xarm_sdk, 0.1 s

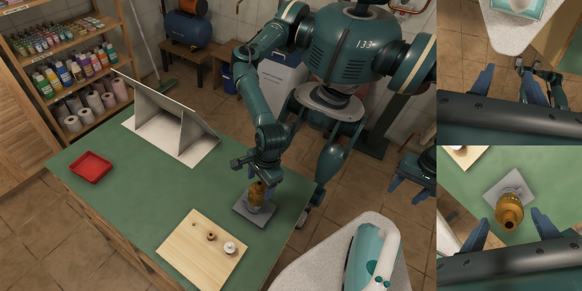R 569 3 152, 0 -1 -100, -40 -92 1, 73. L 381 343 198, 0 0 -100, 1 -100 0, 50. Base. Camera 985 157 805, -53 -40 -75, -60 80 1
right.set_servo_cartesian([568.9, 3.2, 151.7, 179.6, -0.3, -23.4])
right.set_gripper_position(566)
left.set_servo_cartesian([381.0, 342.7, 198.0, 179.9, -0.1, 0.4])
left.set_gripper_position(390)
base.move(0.0, 0.0, 0.0)

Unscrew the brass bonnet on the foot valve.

right.set_servo_cartesian([568.8, 3.3, 136.4, 180.1, -0.4, -45.9])
left.set_servo_cartesian([342.3, 365.8, 183.8, 180.1, 0.3, 0.4])
base.move(0.1, 0.0, 0.0)
